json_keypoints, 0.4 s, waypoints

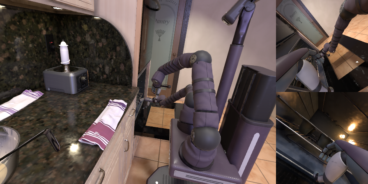R 483 -718 -29, 58 0 -82, 82 0 58, 46, tips 15 12 139, 21 72 140, 4 72 141, -13 73 136, -28 76 121. L 312 -374 251, 7 -14 -99, 1 99 -14, 84, tips 15 7 139, 24 -92 141, 6 -91 140, -9 -32 70, -23 -31 63. Camera 261 774 748, 17 -91 -37, -98 -21 7
{"right": {"points": [413.5, -718.1, 68.6, 456.3, -717.7, -48.2, 509.7, -717.9, -10.2], "thumb": [14.9, 11.7, 139.4], "index": [20.9, 72.3, 140.3], "middle": [4.0, 72.2, 140.7], "ring": [-12.5, 72.9, 135.9], "little": [-27.6, 75.8, 120.6]}, "left": {"points": [304.1, -357.7, 370.0, 312.7, -323.1, 244.2, 311.6, -425.8, 258.7], "thumb": [15.0, 7.3, 139.5], "index": [23.5, -91.5, 140.7], "middle": [6.2, -91.4, 140.4], "ring": [-8.7, -32.3, 70.4], "little": [-22.6, -31.4, 62.7]}}

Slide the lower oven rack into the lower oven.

{"right": {"points": [426.5, -717.4, 68.9, 468.0, -716.9, -48.6, 522.9, -716.9, -10.0], "thumb": [14.6, 11.9, 139.5], "index": [21.0, 72.5, 140.3], "middle": [4.0, 75.8, 141.5], "ring": [-12.5, 73.5, 135.9], "little": [-27.6, 75.7, 120.6]}, "left": {"points": [304.1, -357.9, 369.9, 312.7, -323.3, 244.1, 311.7, -426.0, 258.5], "thumb": [15.1, 7.4, 139.2], "index": [23.5, -91.7, 140.7], "middle": [6.2, -91.1, 140.7], "ring": [-8.8, -32.3, 69.9], "little": [-22.5, -32.1, 62.1]}}
